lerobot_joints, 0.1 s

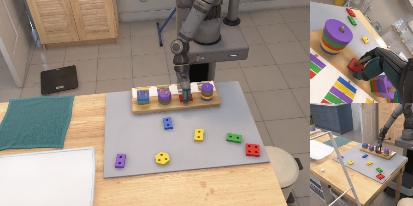R joints -10 29 -45 133 107 36 -124, 410 -151 796, 0 0 -100, 100 -1 0, 29, tips 12 18 104, 17 60 105, 4 61 105. Torso joints 493. Base. Camera 1454 -321 1813, -71 2 -70, 8 100 -5
{"j1.pos": -10.0, "j2.pos": 28.6, "j3.pos": -45.3, "j4.pos": 132.8, "j5.pos": 107.4, "j6.pos": 36.1, "j7.pos": -123.8, "grip.pos": 36, "thumb_x.pos": 12.2, "thumb_y.pos": 18.1, "thumb_z.pos": 104.2, "index_x.pos": 17.3, "index_y.pos": 59.6, "index_z.pos": 105.0, "middle_x.pos": 3.7, "middle_y.pos": 60.5, "middle_z.pos": 104.9, "t1.pos": 492.6, "forward.pos": 0.0, "left.pos": 0.0, "turn_left.pos": 0.0}

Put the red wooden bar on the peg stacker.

{"j1.pos": -10.1, "j2.pos": 28.3, "j3.pos": -45.4, "j4.pos": 132.9, "j5.pos": 107.2, "j6.pos": 35.9, "j7.pos": -123.7, "grip.pos": 38, "thumb_x.pos": 12.2, "thumb_y.pos": 16.9, "thumb_z.pos": 104.2, "index_x.pos": 17.4, "index_y.pos": 60.8, "index_z.pos": 105.1, "middle_x.pos": 3.7, "middle_y.pos": 61.7, "middle_z.pos": 104.9, "t1.pos": 492.5, "forward.pos": 0.1, "left.pos": -0.1, "turn_left.pos": 0.0}
